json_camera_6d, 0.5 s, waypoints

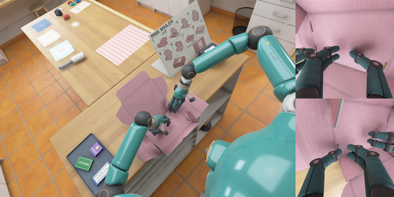R 153 55 930, -16 77 62, -73 33 -59, 13, tips 0 -16 146, 12 15 147, -12 14 146. L 82 148 896, 43 27 86, -61 79 6, 25, tips 0 21 145, 12 -21 146, -12 -21 146. Base. Camera 1697, -18 -54 -82
{"right": {"position": [0.153, 0.055, 0.930], "rotation": [0.661, 0.552, -0.509, -0.733, 0.331, -0.594], "gripper": 0.013, "thumb": [0.000, -0.016, 0.146], "index": [0.012, 0.015, 0.147], "middle": [-0.012, 0.014, 0.146]}, "left": {"position": [0.082, 0.148, 0.896], "rotation": [0.666, 0.551, -0.503, -0.609, 0.791, 0.059], "gripper": 0.025, "thumb": [0.000, 0.021, 0.145], "index": [0.012, -0.021, 0.146], "middle": [-0.012, -0.021, 0.146]}, "base": [0.000, 0.000, 0.000]}

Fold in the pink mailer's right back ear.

{"right": {"position": [0.145, 0.057, 0.931], "rotation": [0.662, 0.549, -0.511, -0.735, 0.338, -0.588], "gripper": 0.014, "thumb": [0.000, -0.016, 0.146], "index": [0.012, 0.016, 0.147], "middle": [-0.012, 0.015, 0.146]}, "left": {"position": [0.083, 0.154, 0.902], "rotation": [0.666, 0.546, -0.509, -0.607, 0.793, 0.056], "gripper": 0.040, "thumb": [0.000, 0.036, 0.149], "index": [0.012, -0.021, 0.146], "middle": [-0.012, -0.021, 0.147]}, "base": [0.000, 0.000, 0.000]}
